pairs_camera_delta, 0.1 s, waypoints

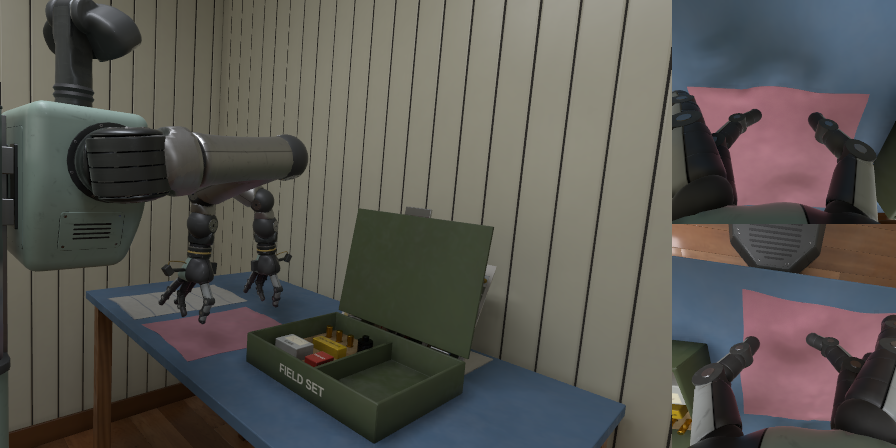R -370 231 1114, -12 99 3, -82 -12 56, 54, tips 0 -38 145, 23 102 130, 0 34 146, -23 99 132. L -212 234 1357, 1 99 17, 66 12 -74, 54, tips 0 38 145, 23 -99 132, 0 -34 146, -23 -100 131. Base. Camera 1266, 7 -99 -11

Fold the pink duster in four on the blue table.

R: position x=-22 y=+4 z=+19 rotation rx=-0.3 ry=+5.3 rz=+0.7 grip=+4 thumb thumb_x=+0 thumb_y=-1 thumb_z=+0 index index_x=+0 index_y=+2 index_z=+0 middle middle_x=+0 middle_y=+3 middle_z=+0 ring ring_x=+0 ring_y=+3 ring_z=-4 | L: position x=+0 y=-1 z=+0 rotation rx=+0.3 ry=-0.6 rz=-0.1 grip=+4 thumb thumb_x=+0 thumb_y=+1 thumb_z=+0 index index_x=+0 index_y=-3 index_z=-4 middle middle_x=+0 middle_y=-3 middle_z=+0 ring ring_x=+0 ring_y=-1 ring_z=+0 | base forward=+0 left=+1 turn_left=+0.0
